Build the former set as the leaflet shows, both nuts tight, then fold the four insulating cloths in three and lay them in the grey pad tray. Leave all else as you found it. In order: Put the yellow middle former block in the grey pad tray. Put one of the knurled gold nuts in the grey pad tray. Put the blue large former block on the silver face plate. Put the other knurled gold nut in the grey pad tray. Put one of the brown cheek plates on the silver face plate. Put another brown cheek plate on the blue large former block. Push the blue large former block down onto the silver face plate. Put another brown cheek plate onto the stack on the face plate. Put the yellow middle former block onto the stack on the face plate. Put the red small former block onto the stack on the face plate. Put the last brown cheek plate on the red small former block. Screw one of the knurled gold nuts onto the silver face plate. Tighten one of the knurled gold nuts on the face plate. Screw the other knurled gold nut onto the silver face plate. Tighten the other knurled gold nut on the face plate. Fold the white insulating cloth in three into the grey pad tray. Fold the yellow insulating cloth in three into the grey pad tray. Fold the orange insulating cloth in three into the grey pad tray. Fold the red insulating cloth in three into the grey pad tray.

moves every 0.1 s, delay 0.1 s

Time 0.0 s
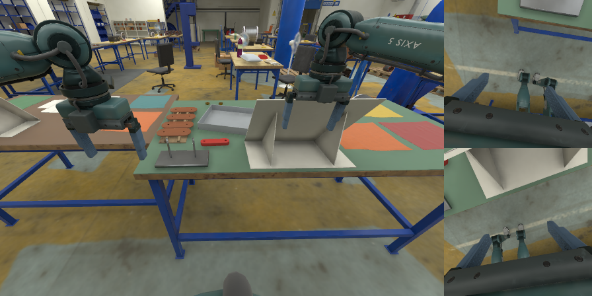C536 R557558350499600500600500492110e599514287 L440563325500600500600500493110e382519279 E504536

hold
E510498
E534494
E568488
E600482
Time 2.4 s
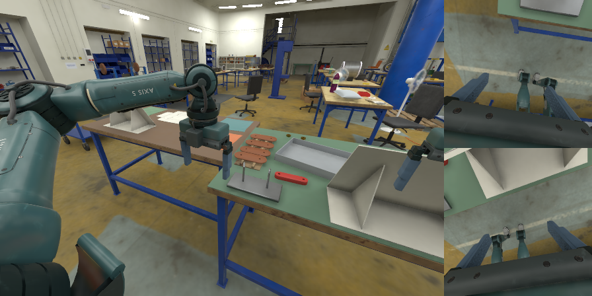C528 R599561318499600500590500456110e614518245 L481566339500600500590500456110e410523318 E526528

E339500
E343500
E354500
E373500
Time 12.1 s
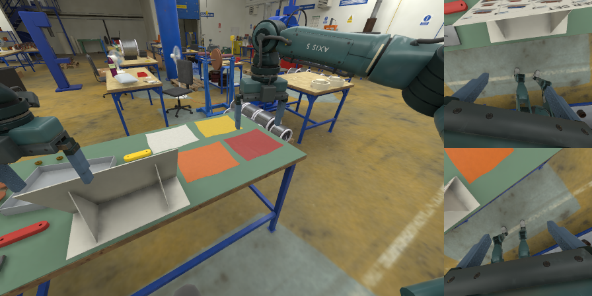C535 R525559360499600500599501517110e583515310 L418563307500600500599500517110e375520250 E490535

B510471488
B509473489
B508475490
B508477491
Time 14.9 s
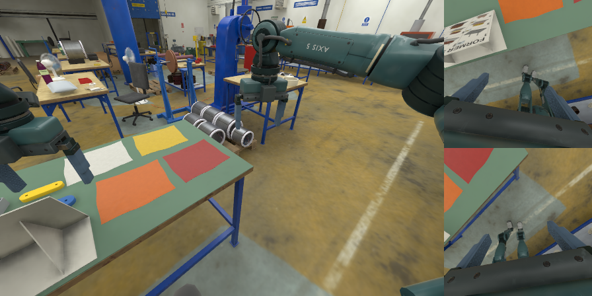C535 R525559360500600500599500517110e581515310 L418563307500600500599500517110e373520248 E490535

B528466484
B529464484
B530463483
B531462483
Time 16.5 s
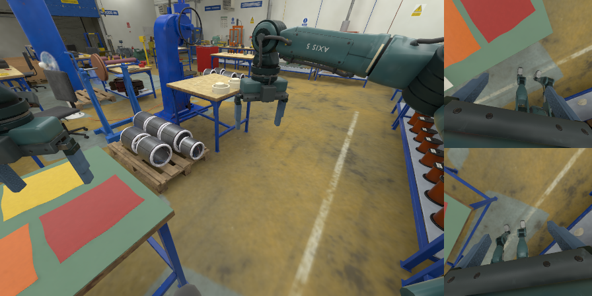C535 R525559360499600500599501517110e581515310 L418563307500600500599500517110e373520248 E490535

B528466484
B527467485
B526468486
B525469486
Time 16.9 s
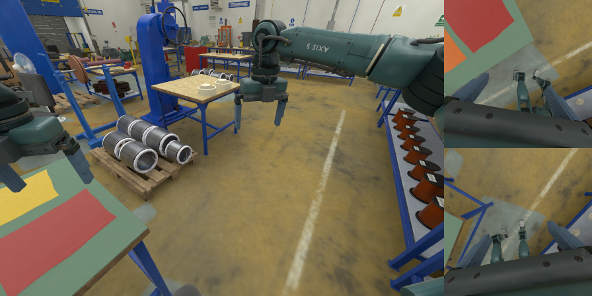C535 R525559360499600500599501517110e581515310 L418563307500600500599500517110e373520248 E490535

B524471487
B522474488
B520476488
B519477489
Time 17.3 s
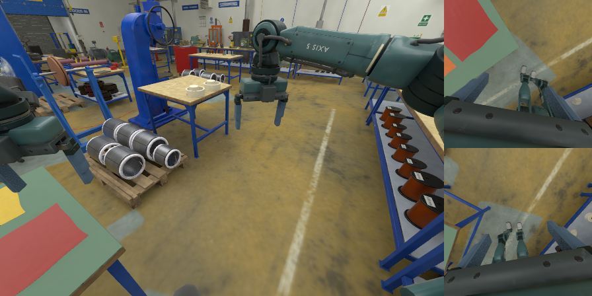C535 R525559360499600500599501517110e581515309 L418563307500600500599500517110e373520248 E490535

B517479490
B515482492
B513484493
B511486494
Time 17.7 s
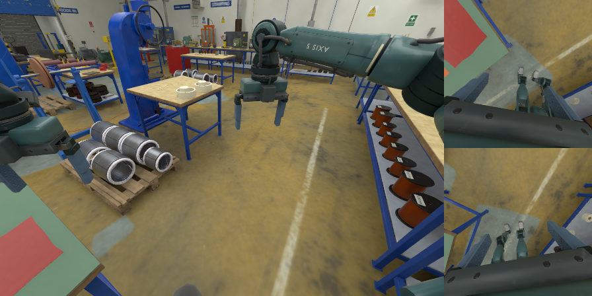C535 R525559360499600500599501517110e582515310 L418563307500600500599500517110e374520249 E490535

B509489495
B508491496
B506494497
B503496498
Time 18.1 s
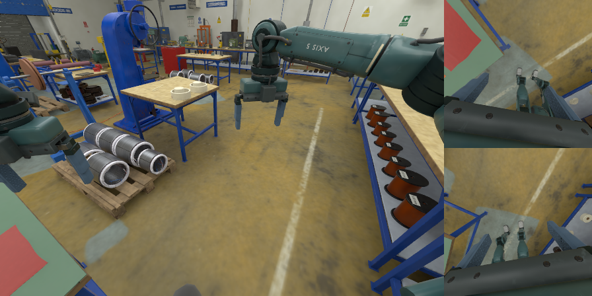C535 R525559360499600500599501517110e581515309 L418563307500600500599500517110e373520248 E490535

hold
hold
hold
hold
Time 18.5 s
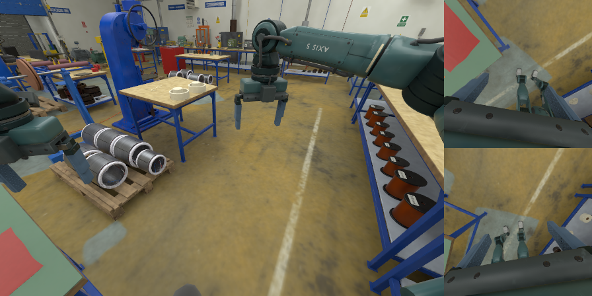C535 R525559360499600500599501517110e581515310 L418563307500600500599500517110e373520248 E490535

hold
hold
hold
E508500
E529500
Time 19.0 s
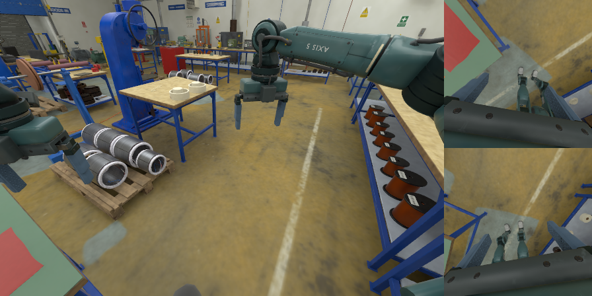C535 R525559360500600500599500517110e581515310 L418563307500600500599500517110e373520248 E490535

E560500
E592500
E620500
E639500
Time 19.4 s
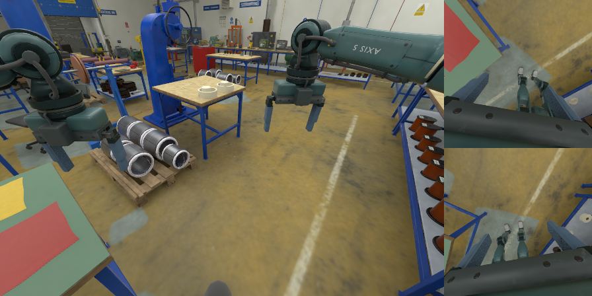C535 R553559351500600500600500496110e596515291 L437563322500600500600500496110e380520274 E502535

E648500
E646500
E632500
E610500
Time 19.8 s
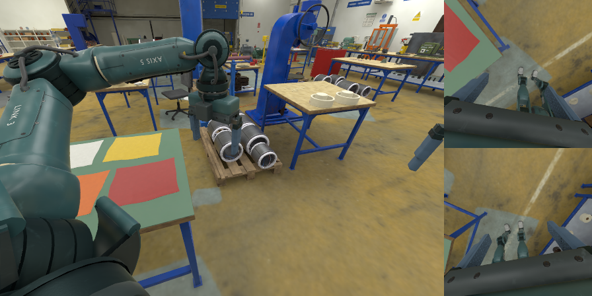C535 R615559297500600500579500438110e615515222 L504563341500600500579500439110e430520335 E538535

E579500
hold
hold
hold
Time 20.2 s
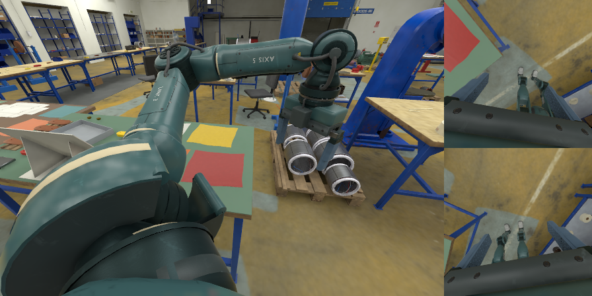C535 R634559247500600500549500413110e604515178 L548563331500600500549500413110e478520354 E561535

hold
hold
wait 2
E497500
E480500
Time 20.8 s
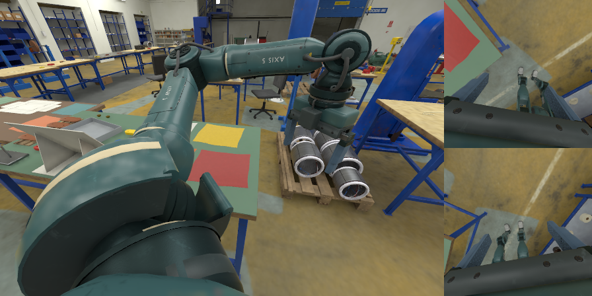C535 R634559244500600500547500412110e603515176 L550563330500600500547500412110e480520354 E562535

E450499
E417497
E387496
E367495
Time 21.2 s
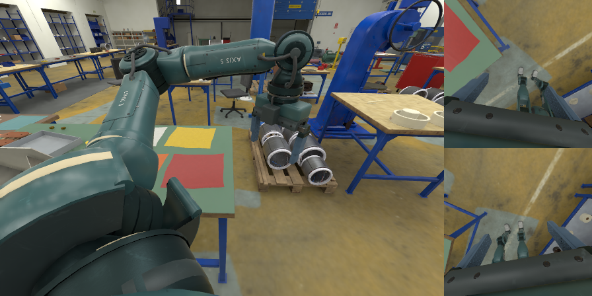C535 R626559275500600500566500425110e613515201 L525564339500600500566500425110e451520346 E548535

E359496
E365496
E383496
E412497
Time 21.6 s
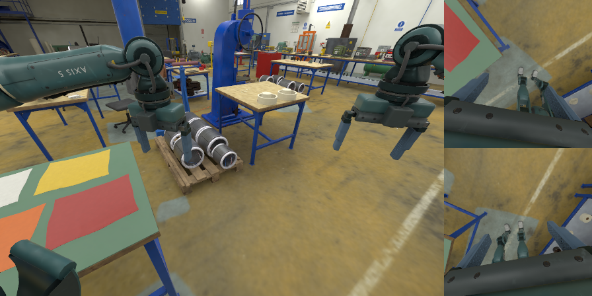C534 R577559338499600500597500475110e607515269 L457564333500600500597500476110e393521298 E514533

E448498
hold
hold
hold
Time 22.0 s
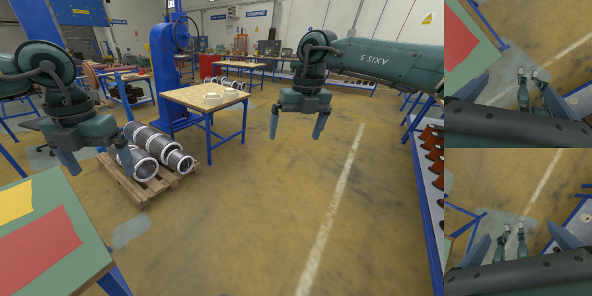C533 R549559353500600500600500499110e594516293 L434564320500600500600500499110e379521270 E500533

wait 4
B500501501
B499503502
B498505503
B498507505
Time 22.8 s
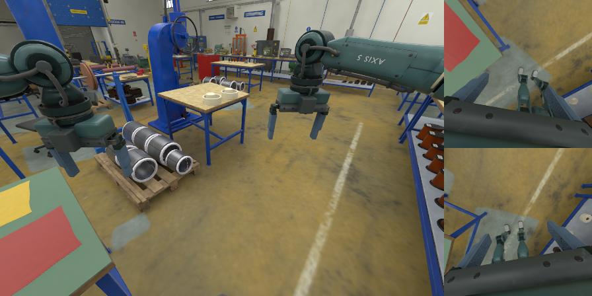C533 R548559353499600500600501499110e594516294 L433564320500600500600500500110e378521270 E500533

B497508507
B496510508
B496512509
B495514510
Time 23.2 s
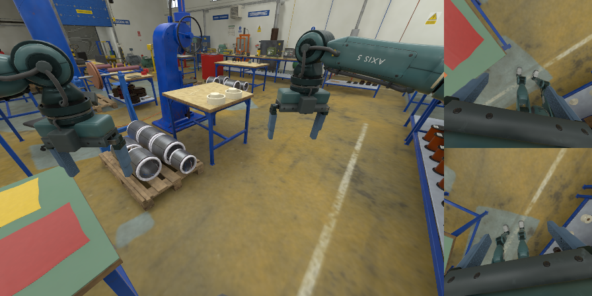C533 R548559353499600500600501499110e594516294 L433564320500600500600500500110e379521270 E500533

B495516512
B494518513
B493519514
B493520516
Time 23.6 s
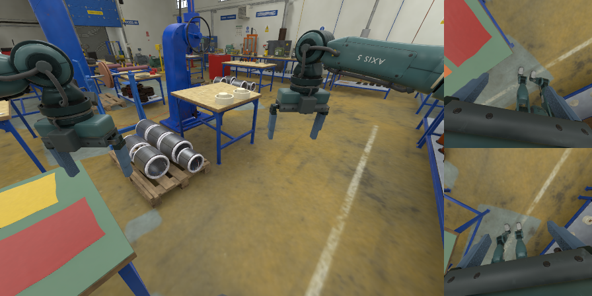C533 R548559353499600500600501499110e594516294 L433564320500600500600500500110e379521270 E500533

B492522517
B492524518
B491526519
B490527520
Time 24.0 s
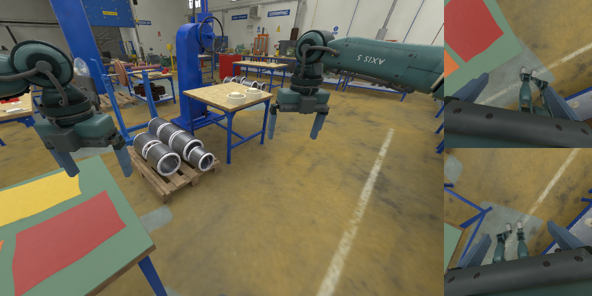C533 R548559353499600500600501499110e594516294 L433564320500600500600500500110e379521270 E500533

B490528521
B490529522
B489530523
B488532524
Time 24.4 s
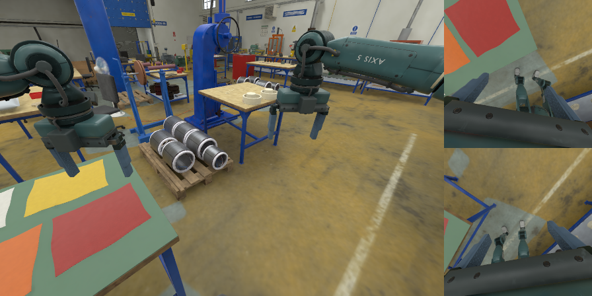C533 R548559353500600500600500499110e592516294 L433564320500600500600500500110e376521268 E500533

B488533525
B488534526
B488535527
B487535527
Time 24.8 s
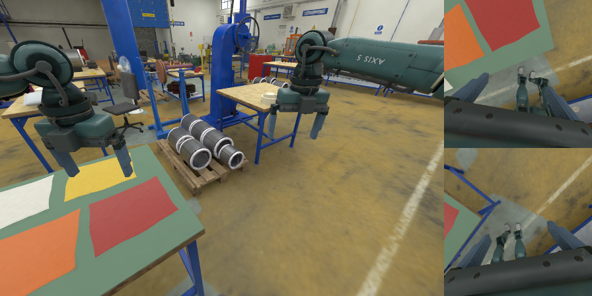C533 R548559353500600500600500499110e594516294 L433564320500600500600500500110e379521270 E500533

B487536527
B487537528
B486538528
B486538529
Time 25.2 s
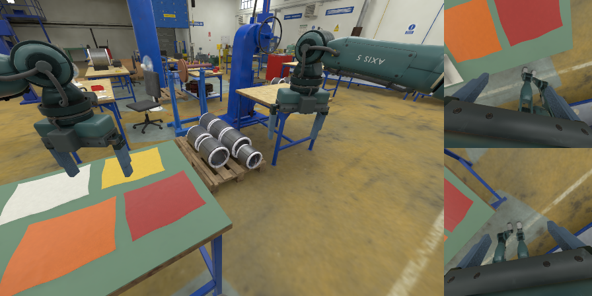C533 R548559353500600500600500499110e594516294 L433564320500600500600500500110e379521270 E500533

B486539530
B486539530
B486539529
B486539529
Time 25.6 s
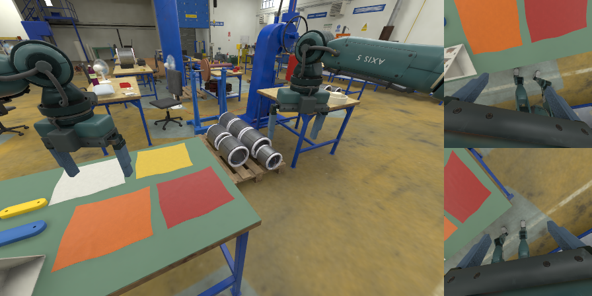C533 R548559353500600500600500499110e594516294 L433564320500600500600500500110e379521270 E500533

B485540530
B485540531
B485540531
B486540530
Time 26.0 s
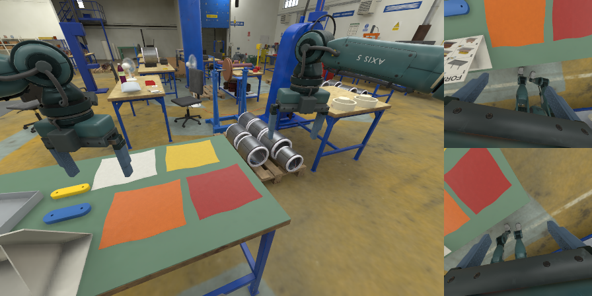C533 R548559353500600500600500499110e591516294 L433564320500600500600500500110e376521267 E500533

B486539529
B486538529
B486538529
B486538529
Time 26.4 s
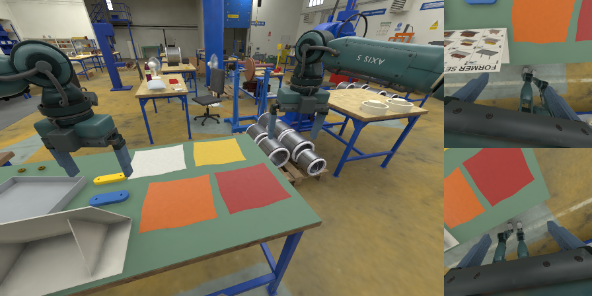C533 R548559353500600500600500499110e594516294 L433564320500600500600500500110e379521270 E500533

B486538528
B487537528
B487535527
B488534526
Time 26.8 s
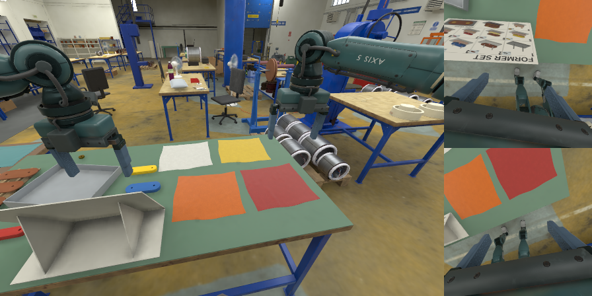C533 R548559353500600500600500499110e594516294 L433564320500600500600500500110e379521270 E500533

B488534525
B488533525
B488531524
B489530523
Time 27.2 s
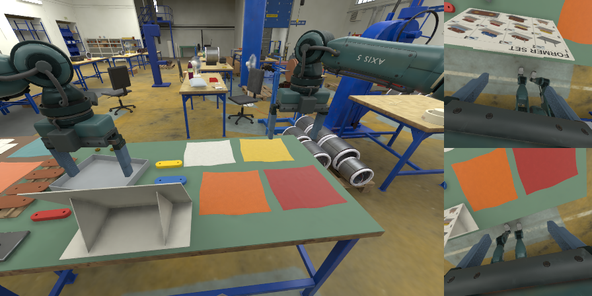C533 R548559353500600500600500499110e594516294 L433564320500600500600500500110e379521270 E500533

B490529522
B491528521
B491526520
B491525519
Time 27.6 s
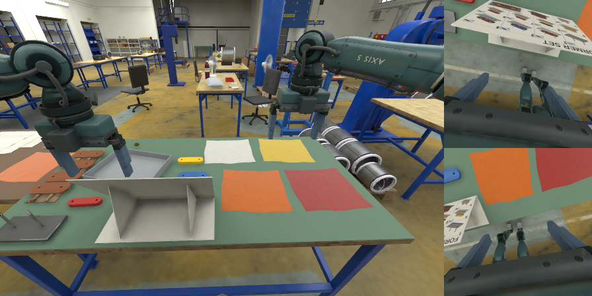C533 R548559353500600500600500499110e594516294 L433564320500600500600500500110e379521270 E500533

B492523517
B492522516
B493520515
B494518514
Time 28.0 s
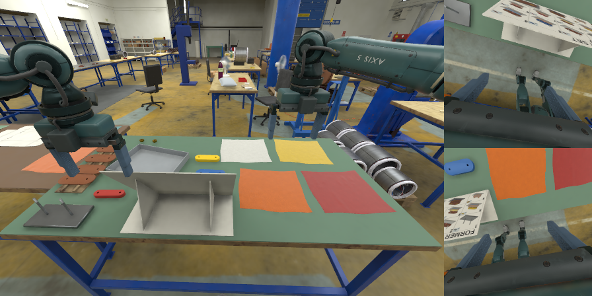C533 R548559353500600500600500499110e592516294 L433564320500600500600500500110e377521269 E500533

B494517513
B495515512
B495514510
B496512508
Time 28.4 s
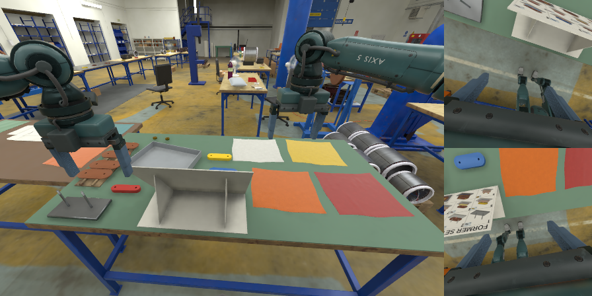C533 R548559353500600500600500499110e594516294 L433564320500600500600500500110e379521270 E500533

B497509507
B498507506
B498506505
B498504503
